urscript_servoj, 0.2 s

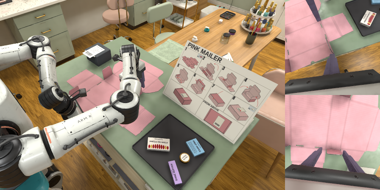R joints 84 16 -88 61 79 -82 -44, 609 -108 48, 13 0 -99, 99 0 13, 88. L joints 81 -4 -97 113 55 -94 102, 340 -100 53, 41 -10 -91, -26 -97 -1, 0. Torso joints 389. Base. Camera 107 -594 776, 51 45 -74, 66 -75 0
servoj([1.4603, 0.2772, -1.5384, 1.0730, 1.3793, -1.4341, -0.7667]) # right
rq_move(80) # right
servoj([1.4142, -0.0654, -1.6909, 1.9676, 0.9607, -1.6331, 1.7764]) # left
rq_move(255) # left
set_torso([0.389])
set_base([0.000, 0.000, 0.0000])

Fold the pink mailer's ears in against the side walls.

servoj([1.4725, 0.3108, -1.5495, 1.1484, 1.3875, -1.4394, -0.7240]) # right
servoj([1.4236, -0.0688, -1.6983, 1.9554, 0.9267, -1.6211, 1.7752]) # left
set_torso([0.388])
set_base([0.000, 0.000, 0.0001])
